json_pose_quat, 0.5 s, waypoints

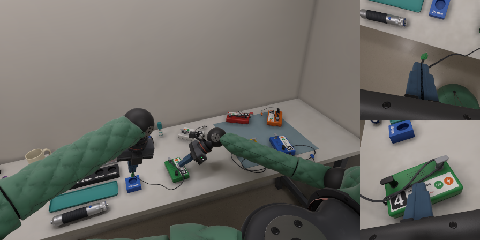R 789 232 43, 8 82 -57, 100 -9 0, 0. L 580 443 274, 23 24 -94, 6 -97 -23, 1. Camera -66 406 845, 82 -18 -54, -26 -96 -8
{"right": {"position": [0.789, 0.232, 0.043], "rotation": [0.312, -0.653, -0.598, -0.343], "gripper": 0.000}, "left": {"position": [0.580, 0.443, 0.274], "rotation": [0.118, -0.986, -0.016, -0.119], "gripper": 0.001}}

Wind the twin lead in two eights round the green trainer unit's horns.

{"right": {"position": [0.789, 0.232, 0.034], "rotation": [0.310, -0.657, -0.600, -0.336]}, "left": {"position": [0.660, 0.509, 0.336], "rotation": [0.132, -0.984, -0.016, -0.116], "gripper": 0.000}}
